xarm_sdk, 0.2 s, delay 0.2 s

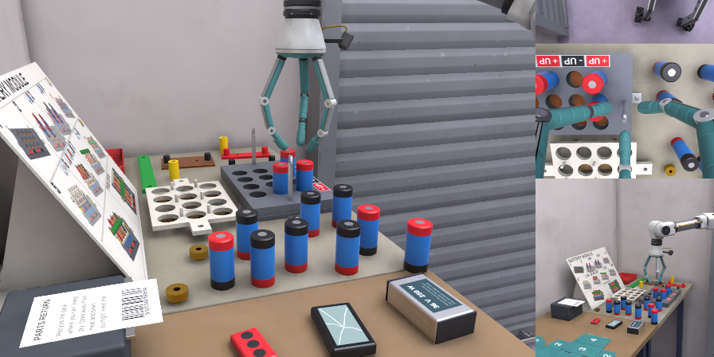R 585 -238 131, 2 2 -100, 35 94 2, 37, tips 0 -25 199, 22 13 199, -22 13 199. Base. Camera 739 512 320, -13 -94 -31, -99 13 -1
arm.set_servo_cartesian([585.2, -238.1, 130.7, 178.6, 0.6, 159.8])
arm.set_gripper_position(182)
arm.move_thumb(0.0, -24.6, 198.7)
arm.move_index(22.0, 12.9, 198.9)
arm.move_middle(-21.8, 13.0, 199.1)
base.move(0.0, 0.0, 0.0)

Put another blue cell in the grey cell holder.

arm.set_servo_cartesian([536.1, -128.3, 139.7, 179.4, 0.2, 159.8])
arm.set_gripper_position(196)
arm.move_thumb(0.0, -26.8, 199.1)
arm.move_index(23.0, 13.2, 199.0)
arm.move_middle(-22.5, 13.3, 199.2)
base.move(0.0, -0.1, 0.0)
